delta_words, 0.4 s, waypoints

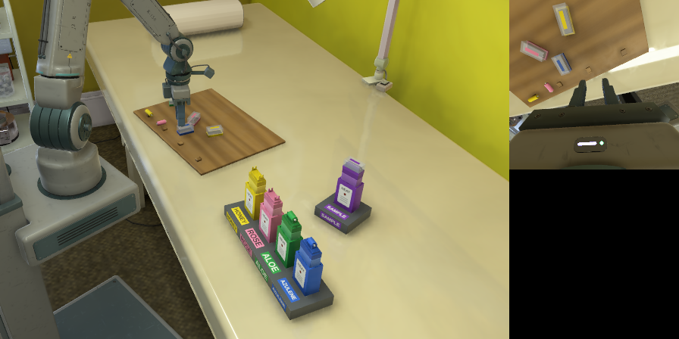R -183 778 1306, 0 100 -1, 26 -1 -97, 30. Base. Camera 886, 3 59 81, 100 -4 0

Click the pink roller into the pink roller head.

R left 73 down 49 away 115 tipaway 1 ccw 18 B500500500
